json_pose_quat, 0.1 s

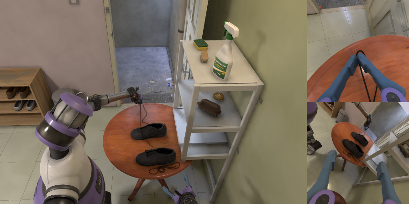R 535 -112 358, -16 89 -43, 87 33 36, 100. L 447 802 61, 30 41 -86, 95 -11 28, 0. Camera 347 -615 1322, 11 74 -66, 99 -14 2
{"right": {"position": [0.535, -0.112, 0.358], "rotation": [0.329, -0.399, -0.747, -0.418], "gripper": 0.100}, "left": {"position": [0.447, 0.802, 0.061], "rotation": [0.047, -0.701, -0.664, -0.257], "gripper": 0.000}}

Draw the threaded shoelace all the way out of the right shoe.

{"left": {"position": [0.446, 0.813, 0.060], "rotation": [0.054, -0.698, -0.660, -0.273]}}
